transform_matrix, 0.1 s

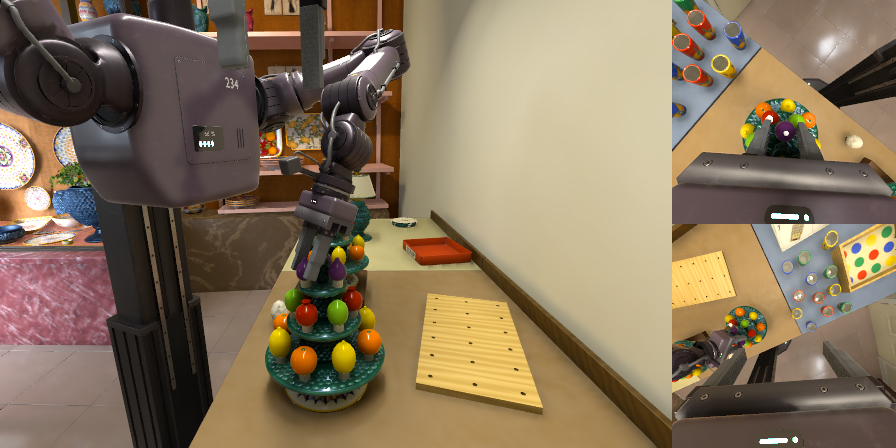R 393 -206 1352, 0 0 -100, 0 -100 0, 110. L 308 -31 1088, -23 -34 -91, -82 57 0, 36. Base. Camera 562 -474 1290, -39 89 -25, 92 40 -2
right matrix: 1.000 0.000 -0.002 0.393 0.000 -1.000 0.001 -0.206 -0.002 -0.001 -1.000 1.352; gripper: 0.110
left matrix: -0.521 -0.822 -0.232 0.308 -0.750 0.570 -0.336 -0.031 0.408 -0.001 -0.913 1.088; gripper: 0.036
base: 0.000 0.000 0.000

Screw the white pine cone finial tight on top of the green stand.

right matrix: 1.000 0.000 -0.001 0.394 0.000 -1.000 0.001 -0.206 -0.001 -0.001 -1.000 1.352
left matrix: -0.500 -0.839 -0.216 0.309 -0.770 0.545 -0.332 -0.026 0.396 0.000 -0.918 1.119
